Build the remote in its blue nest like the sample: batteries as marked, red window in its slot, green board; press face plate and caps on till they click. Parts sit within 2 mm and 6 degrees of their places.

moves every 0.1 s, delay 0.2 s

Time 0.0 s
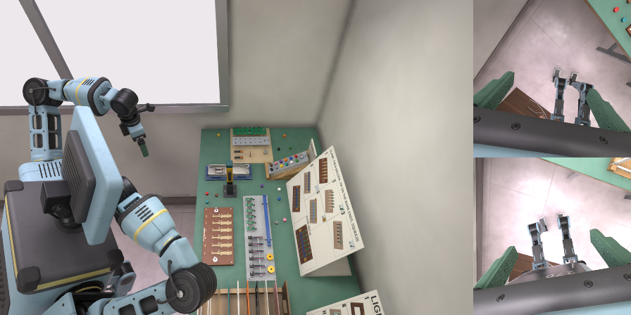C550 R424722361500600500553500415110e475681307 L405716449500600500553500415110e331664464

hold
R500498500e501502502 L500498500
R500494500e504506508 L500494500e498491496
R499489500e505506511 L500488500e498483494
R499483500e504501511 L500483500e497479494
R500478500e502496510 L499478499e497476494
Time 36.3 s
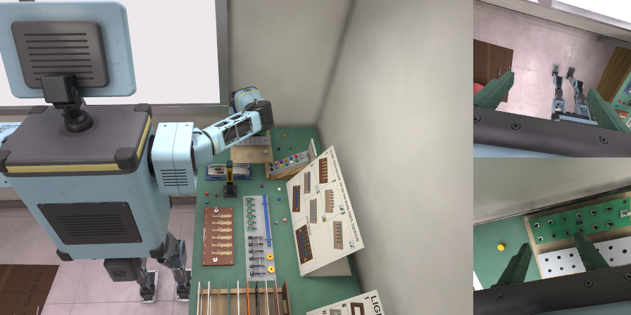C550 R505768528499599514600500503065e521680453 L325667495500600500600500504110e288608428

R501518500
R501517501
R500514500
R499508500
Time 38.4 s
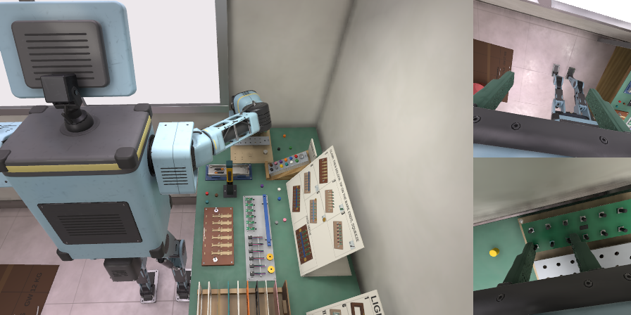C550 R504772526500599514600500503053e520681453 L325667495500600500600500504110e288608428

R481493453
R479499449501500500500e519492470
R478500449501500501500e516494472
R478501449501500501500
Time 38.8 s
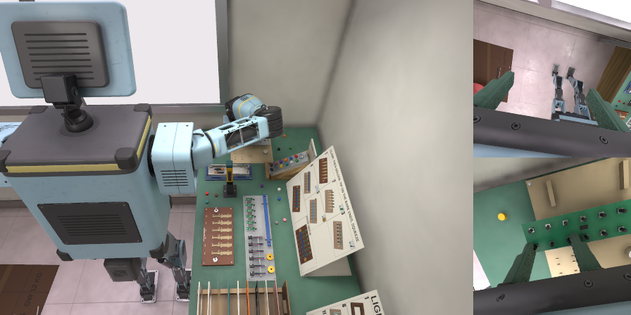C550 R496767504500599516600499503053e530676440 L325667494500600500600500504110e288608428

R479502448501500500500
R479501448501500500500
R479501449501500500500
R479501452
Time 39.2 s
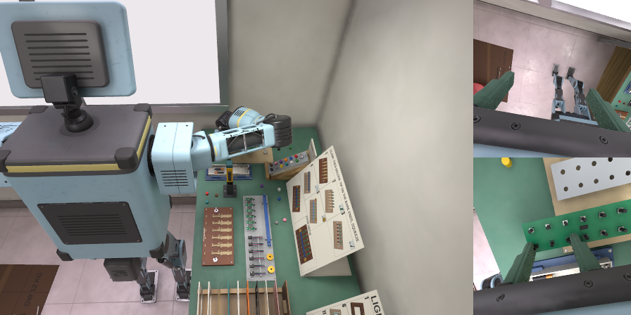C550 R488767484500598518600500502053e536676428 L325667495500600500600500504110e288608428

R481502455501500500500
R485504464
R490506476
R495505487
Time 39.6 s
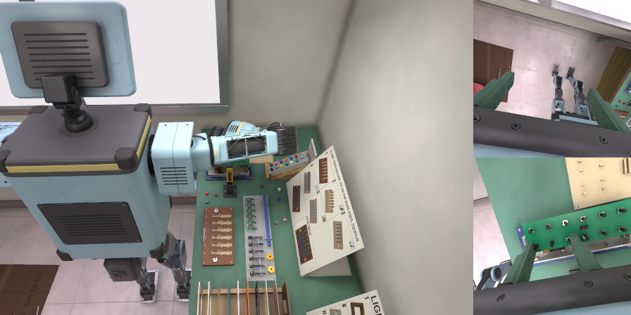C550 R480768465500598520600499502053e538678421 L325667494500600500600500504110e288608428

R498503495
hold
hold
hold
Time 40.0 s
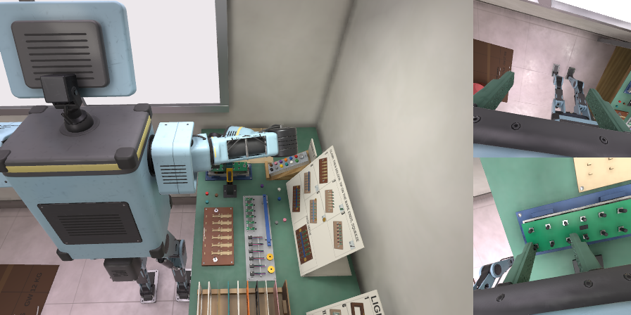C550 R478770462500598520600500502053e538678421 L325667495500600500600500504110e288608428

R500506501501500501500
R500512502502500501500
R501512501
R500508500
R499504499
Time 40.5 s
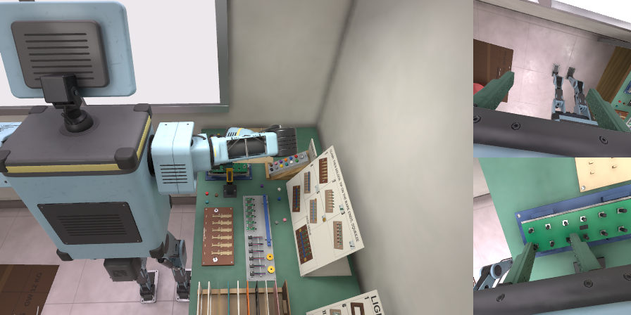C550 R479773462499598521600500502053e538680422 L325667495500600500600500504110e288608428

R499502498
R499501499497500500500e498498507
R500501500494500500500
R500502501
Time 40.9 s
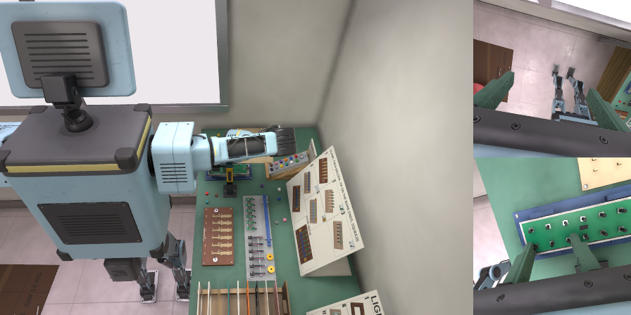C550 R478775462499598520600500503053e537680424 L325667494500600500600500504110e288608428

R500502501498500500500
hold
hold
hold
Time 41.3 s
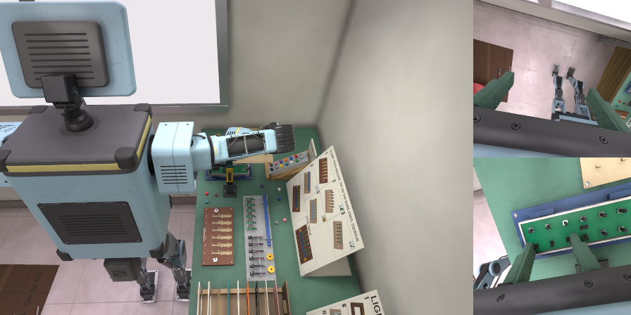C550 R478775462499599515600501502053e537680426 L325667495500600500600500504110e288608428

R500501500500500500510
R500501500500500499505
hold
hold
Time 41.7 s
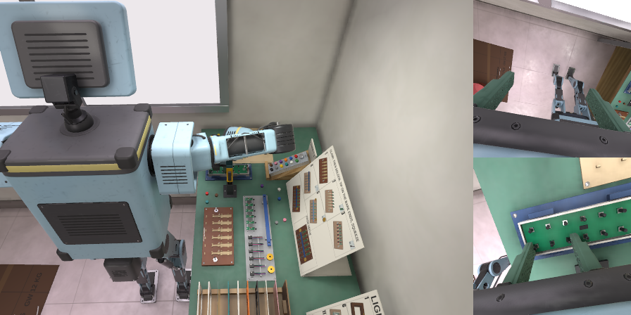C550 R478776462500599515600500502058e536680426 L325667495500600500600500504110e288608428

R500498500
R501490500
R502482502500502501500
R510483512499509502500
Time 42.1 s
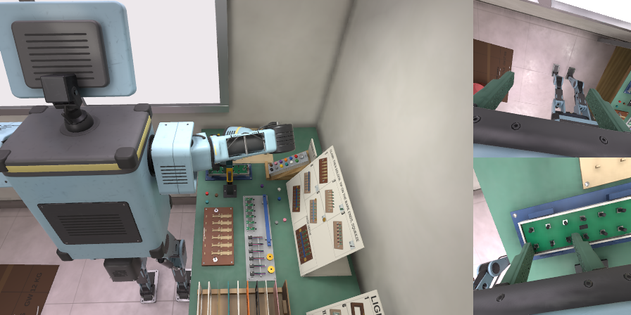C550 R478774462500599515600500502058e537679425 L325667495500600500600500504110e288608428

R519488523498517502500
R524493531498525503500
R526497533497530504500
R527500533497531504500
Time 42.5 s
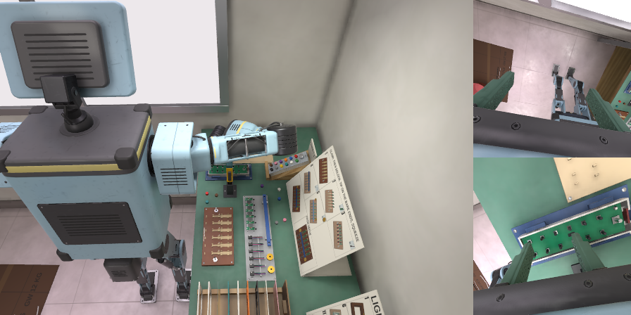C550 R487768473500599513596504472058e538677423 L325667495500600500600500504110e288608428

R526500533497531503500
R526499533497532503500
R526499533497532503500e494498516
R527500533497532502500e493498519
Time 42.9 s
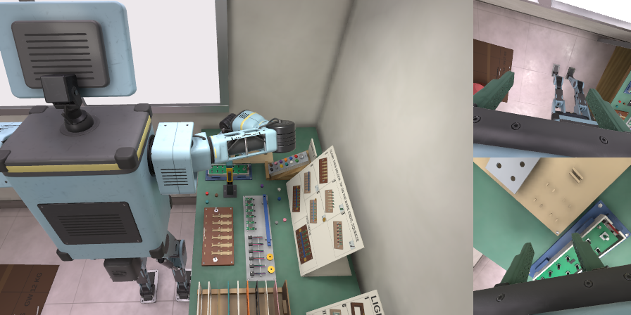C550 R498768487500600507572505431058e536677427 L325667494500600500600500504110e288608428

R526500533497531501500
R526501531497531501500
R526499533498531501500
R524501529498529500500
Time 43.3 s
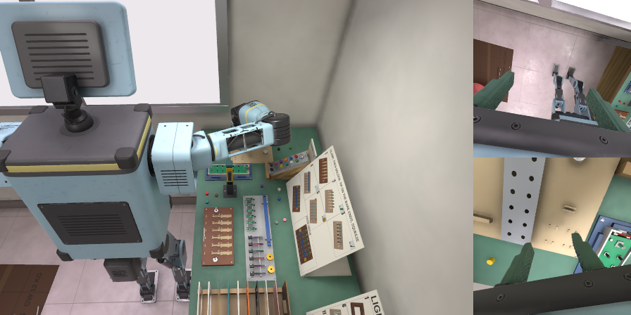C550 R508768500500600503537503407058e533677436 L325667495500600500600500504110e288608428

R521502526498525500500
R516504520499514500500
R511505513
R506503506
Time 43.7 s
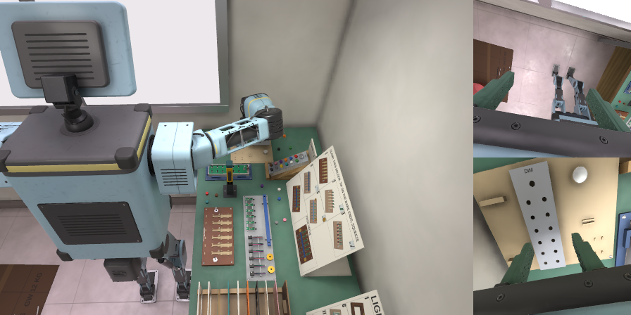C550 R518770512500600500503500400058e528679444 L325667495500600500600500504110e288608428

R502501502500500500500
hold
hold
R500507500500500499511
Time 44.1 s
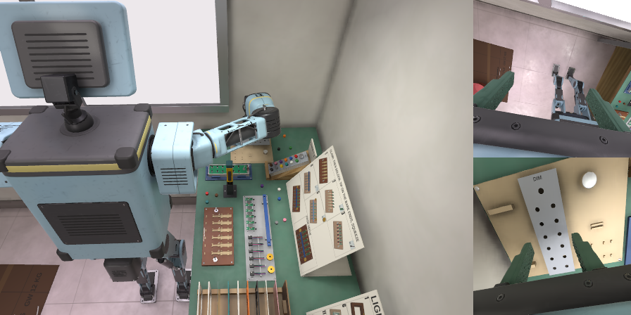C550 R519770513500600500503500400058e526680446 L325667494500600500600500504110e288608428

R501514500
R501518500
R500517500501499500500
R500513500
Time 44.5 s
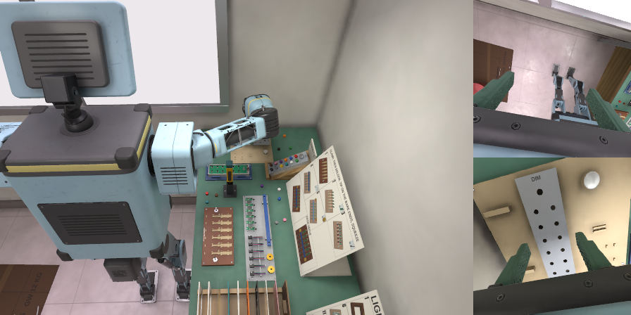C550 R519775513500600500502500400069e525682447 L325667495500600500600500504110e288608428

R500508500
R500504500
hold
hold
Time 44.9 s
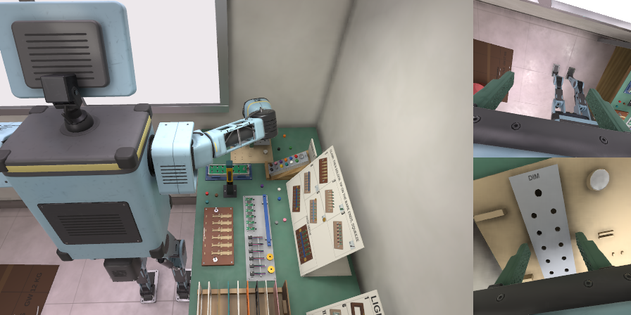C550 R519779513500600500503500400069e524684448 L325667494500600500600500504110e288608428

hold
R500500500500500500460
R500500500500500500460
R500500500500500500460
R500500500500500500460
R500500500500500500490
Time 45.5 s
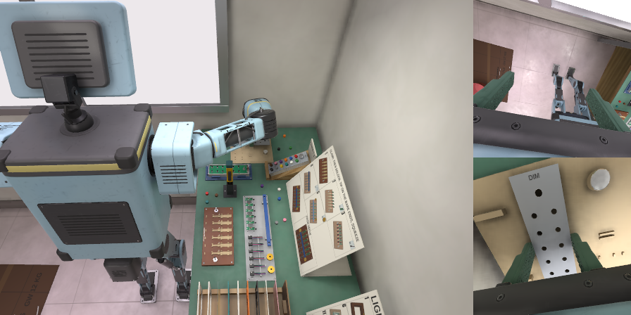C550 R519779513500600500503500400055e524685448 L325667495500600500600500504110e288608428

R500500500500500500490
R500494500500500500490
R500484500
R496476493e509484490
R488474479
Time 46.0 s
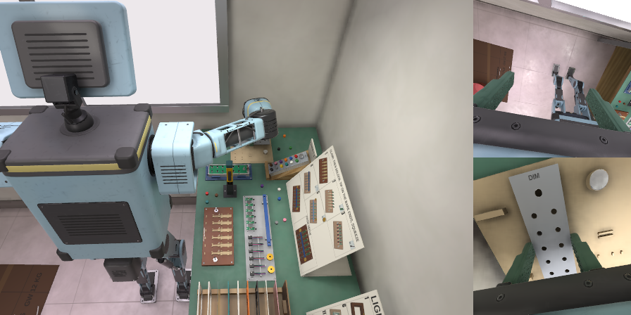C550 R519776513500600501503501400055e525683447 L325667495500600500600500504110e288608428

R481480467
R476491457
R474497454
R473499454499500501500
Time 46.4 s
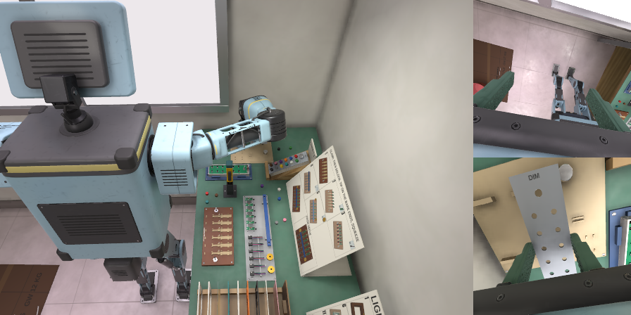C550 R510768497501600501503501400055e533677436 L325667495500600500600500504110e288608428

R473501455
R476503459
R481504467
R487505479
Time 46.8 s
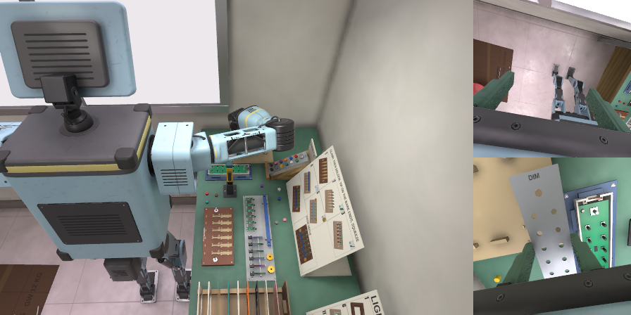C550 R499768479500600500503500400055e537676425 L325667494500600500600500504110e288608428

R493505488
R497503495
hold
hold
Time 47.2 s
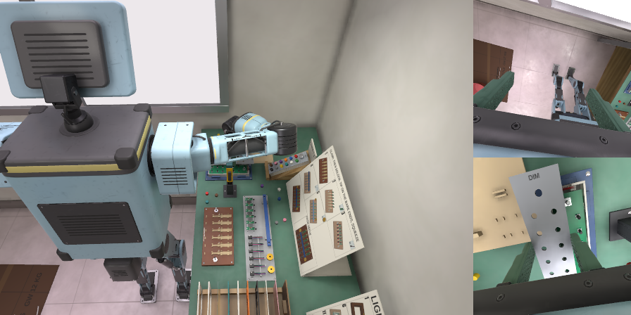C550 R497770474500600500503500400055e538676423 L325667495500600500600500504110e288608428

R495501492502500499500
R490502483504501498500
R489502481
R491503485
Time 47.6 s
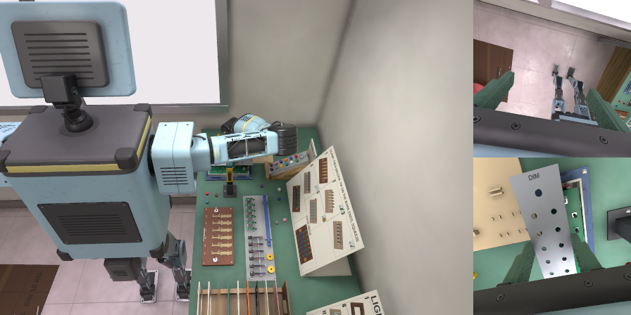C550 R495770471502600503503503400055e538677421 L325667495500600500600500504110e288608428

R494505491
R497507495
R499507498
R500507499
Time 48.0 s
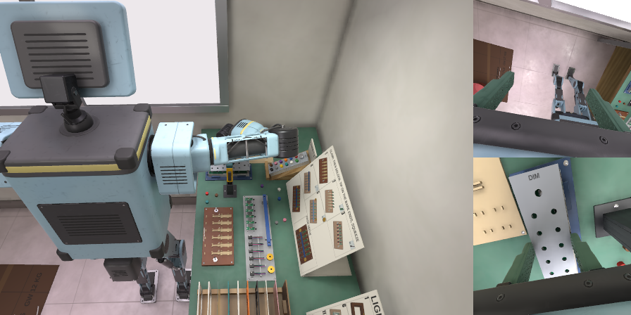C550 R492772466502600503502503400055e539677420 L325667495500600500600500504110e288608428

R499508500
R500507500
R500505500
R500503499
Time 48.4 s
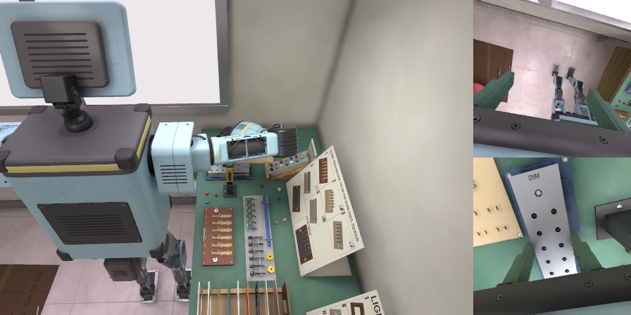C550 R492775466502600503502503400055e538678421 L325667495500600500600500504110e288608428

R500502498
R500502496
R498502497
R497502498
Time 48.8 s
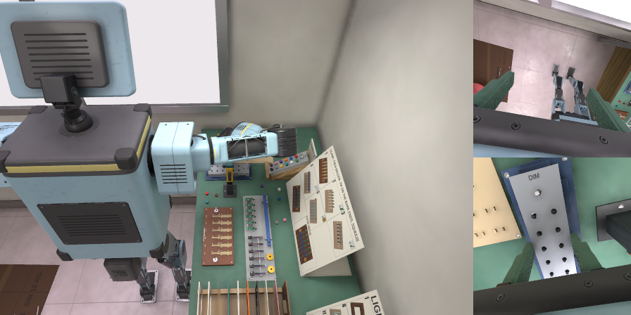C550 R491776465501600504502504400055e538678421 L325667495500600500600500504110e288608428

R499502499498500500500
R501501500497500501500
R502501500
hold
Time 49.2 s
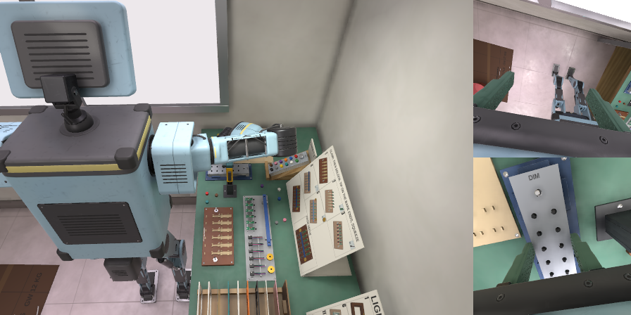C550 R491776465501600501503501400055e538679422 L325668495500600500600500504110e288608428

hold
hold
R500501500500500500510
R500501500500500500505
hold
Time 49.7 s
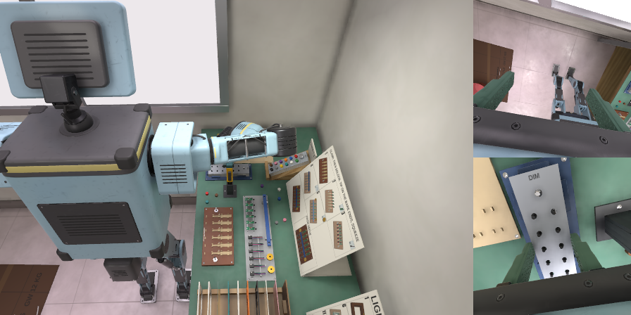C550 R492776465501600501503501400055e538679422 L325667495500600500600500504110e288608428

hold
R500499500
R500496500
R499493501
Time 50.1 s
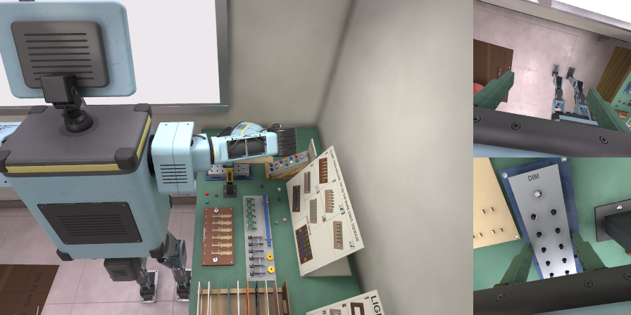C550 R492776465501600501503501400060e538679422 L325667495500600500600500504110e288608428

R499494501
R500498500
hold
hold
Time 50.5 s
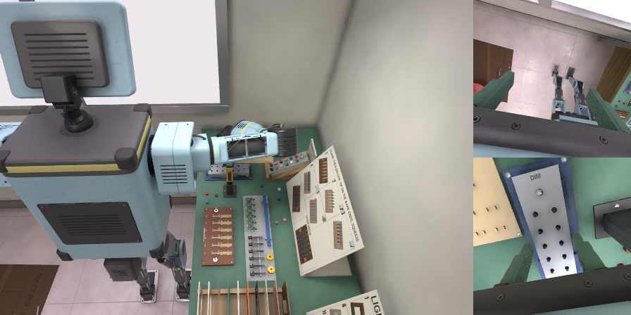C550 R491774466501600501503501400060e538678421 L325667495500600500600500504110e288608428

R500500500500500500478
hold
hold
hold
R500501500
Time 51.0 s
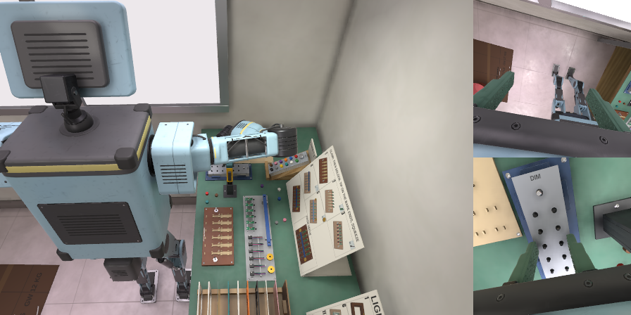C550 R491774466501600501503501400038e538678421 L325667495500600500600500504110e288608428

R500502500e499498504
R500503500
R500503500
R500503499 L500500500
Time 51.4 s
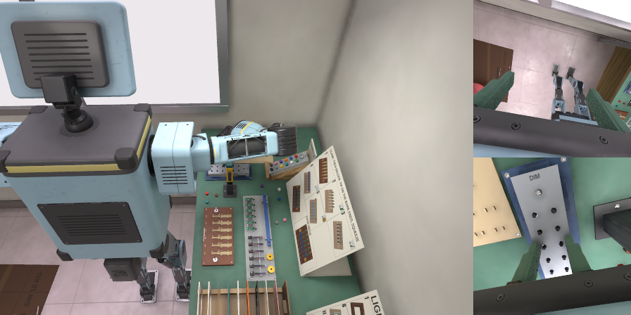C550 R491775466501600501503501400038e538677422 L325667495500600500600500504110e288608428

R500504499
R500506499
R500508499
R500510499
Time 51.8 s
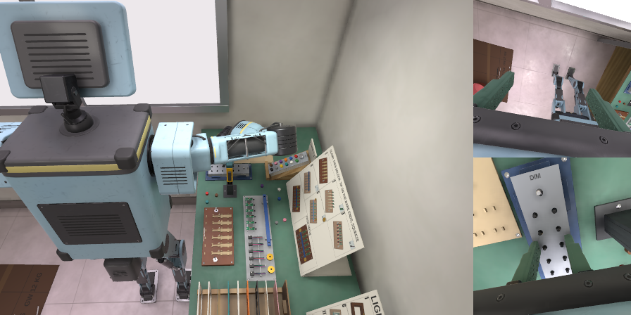C550 R491775466501600501503501400038e538678423 L325667494500600500600500504110e288608428

R500511499
R500511499
hold
R500506499
R500496499
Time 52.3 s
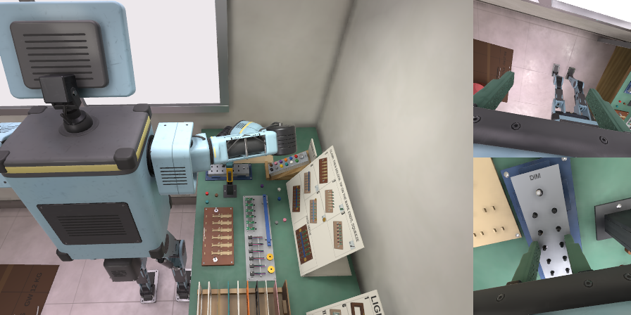C550 R491775466501600501503501400038e538678423 L325668494500600500600500504110e288608428

R500491499
R500492500
R500497500500500500500
hold
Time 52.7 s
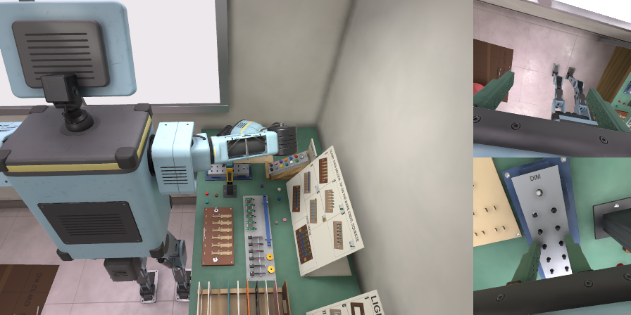C550 R491773466501600501503501400038e538677421 L325667495500600500600500504110e288608428

hold
R500490500500500500486
R503482501
R518484505
